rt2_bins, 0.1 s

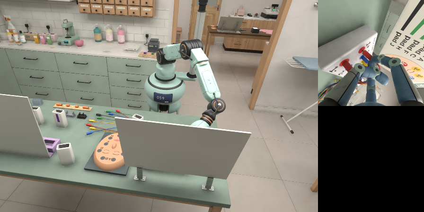R 693 171 96, 66 -51 -55, 45 -32 83, 14, tips 0 29 102, 7 5 143, -7 4 143. Base. Camera 1378 95 755, -84 -8 -54, -12 99 4

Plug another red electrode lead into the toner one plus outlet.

0 127 128 125 128 128 128 253 128 128 128 128 128 128 128 128 128 128 128 128
